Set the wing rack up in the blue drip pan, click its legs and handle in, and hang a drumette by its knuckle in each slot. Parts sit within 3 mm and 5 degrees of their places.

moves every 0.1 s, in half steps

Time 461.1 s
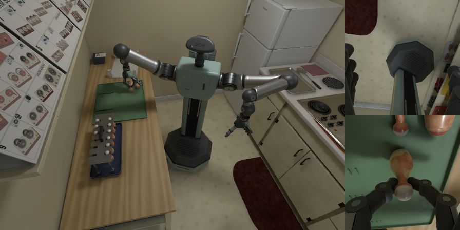C547 R410755575507598480597497523009t500487645i523590638m500513647r477590638e422648527 L615744436501600499403501476126t500576645i523426647m500426647r477426647e678663471

Rt500499500m500501500
Rt500498500m500501500
Rt500496500m500503500
Rt500492500i500505497m500507500r500505497
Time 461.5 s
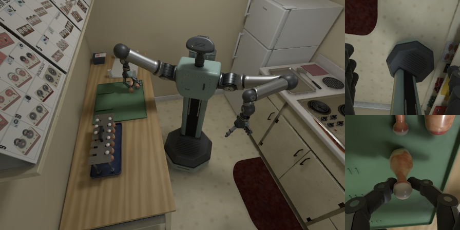C547 R410755575507598480597497523013t500484645i523590638m500515646r477591638e422648527 L615744436501600499403501476126t500576645i523426647m500426647r477426647e678663471

Rt500490500i500508494m500510500r500508494
Rt500488500i500509494m500512500r500509493
Rt500488500i500508494m500512500r500507494
Rt500491500i500505496r500505496
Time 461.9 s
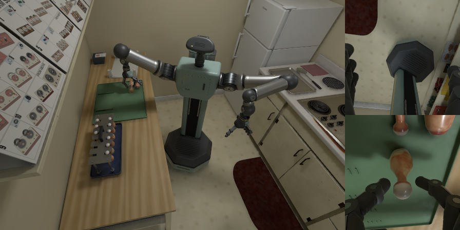C547 R410755575507598480597497523038t500472645i523601631m500528647r477600631e422648527 L615744436501600499403501476126t500576645i523426647m500426647r477426647e678663471

Rt500494500i500502498
Ri500502498r500502499
Ri500504497
hold
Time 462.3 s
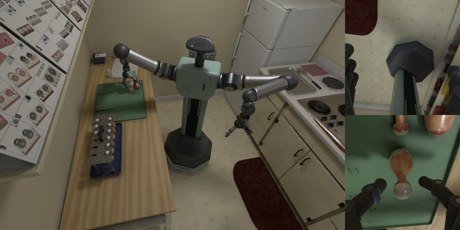C547 R410755575507598480597497523045t500468645i523601630m500531647r477603629e422648527 L615744436501600499403501476126t500576645i523426647m500426647r477426647e678663471

R502500501500502500500i500502498
R502498501501512498500
R501498503504528498500
R502496504508552498500
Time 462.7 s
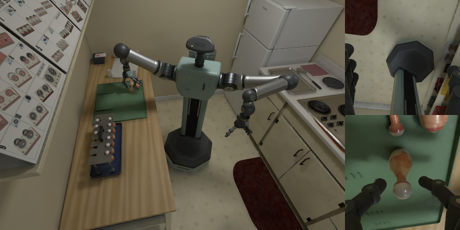C547 R410755575506598481600496507046t500468645i523602629m500531647r477603629e422647527 L615744436501600499403501476126t500576645i523426647m500426647r477426647e678663471

R502494504512574495500
R502492504513586494500
R502492504513590494500
R502490504513594494500
